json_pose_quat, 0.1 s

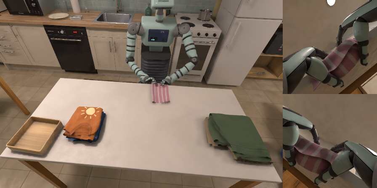R 569 -33 811, 91 35 -21, 20 8 98, 76, tips 12 -5 105, 18 82 106, 3 86 105. L 575 31 801, 90 -38 -21, -19 8 -98, 69, tips 13 -2 106, 18 -81 106, 3 -85 105. Base. Camera 1496 -134 1610, -72 0 -70, -3 100 2
{"right": {"position": [0.569, -0.033, 0.811], "rotation": [0.355, 0.439, 0.644, 0.517], "gripper": 0.076, "thumb": [0.012, -0.005, 0.105], "index": [0.018, 0.082, 0.106], "middle": [0.003, 0.086, 0.105]}, "left": {"position": [0.575, 0.031, 0.801], "rotation": [0.348, -0.428, 0.648, -0.525], "gripper": 0.069, "thumb": [0.013, -0.002, 0.106], "index": [0.018, -0.081, 0.106], "middle": [0.003, -0.085, 0.105]}, "base": [0.000, 0.000, 0.000]}

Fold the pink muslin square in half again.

{"right": {"position": [0.563, -0.033, 0.812], "gripper": 0.067, "thumb": [0.012, 0.005, 0.107], "index": [0.018, 0.078, 0.107], "middle": [0.003, 0.082, 0.105]}, "left": {"position": [0.568, 0.031, 0.804], "rotation": [0.348, -0.428, 0.648, -0.526], "gripper": 0.061, "thumb": [0.013, -0.010, 0.106], "index": [0.018, -0.074, 0.106], "middle": [0.003, -0.081, 0.105]}}
